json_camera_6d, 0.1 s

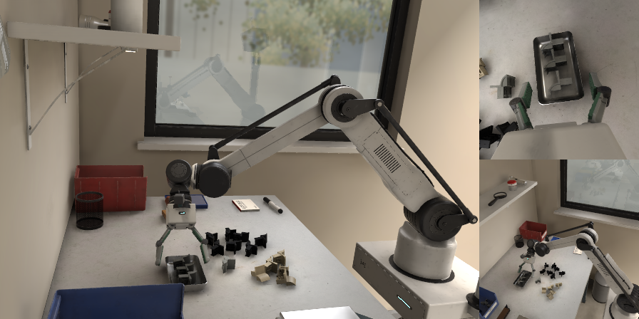R -150 272 1135, 9 91 -41, -96 -2 -26, 110. Camera 583, 8 -96 -25
{"arm": {"position": [-0.150, 0.272, 1.135], "rotation": [0.245, -0.416, -0.876, -0.965, -0.018, -0.262], "gripper": 0.110}}

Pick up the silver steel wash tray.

{"arm": {"position": [-0.150, 0.272, 1.135], "rotation": [0.252, -0.416, -0.874, -0.963, -0.016, -0.270], "gripper": 0.079}}
